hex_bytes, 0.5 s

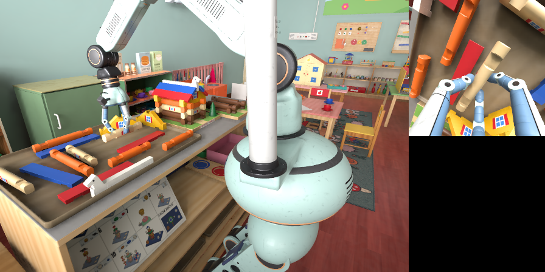R -291 307 775, 18 98 -12, -82 22 53, 30, tips 0 -13 149, 21 18 148, -20 18 147. Base. Camera 1197, 0 40 92, 100 -1 0

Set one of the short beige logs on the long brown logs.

7B6757581800800800E55800800800800800800800800800800800800
